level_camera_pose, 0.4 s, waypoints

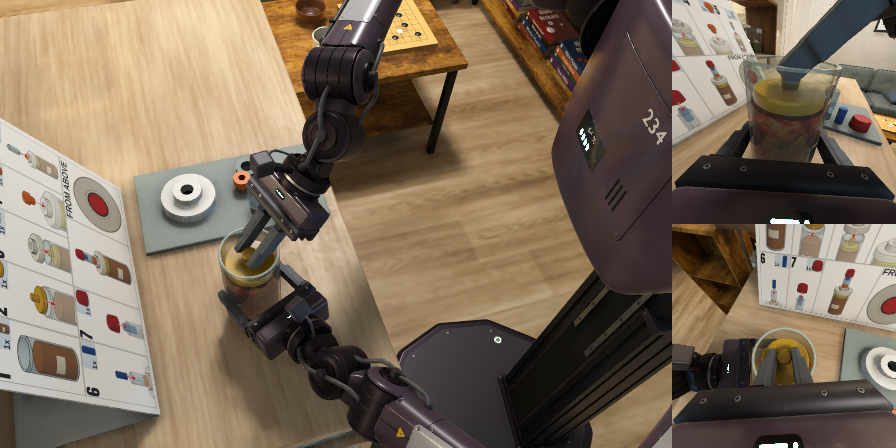R -75 738 447, -53 74 -41, -62 0 79, 20. L -78 825 447, -63 20 75, 76 0 65, 85. Base. Camera 884, 5 83 56, 100 -6 0
R481684362447574459438500579020 L481706362437520575576500565085 B500500500

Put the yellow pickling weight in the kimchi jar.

R481684362447574459438500579032 L481706362437521575576500565076
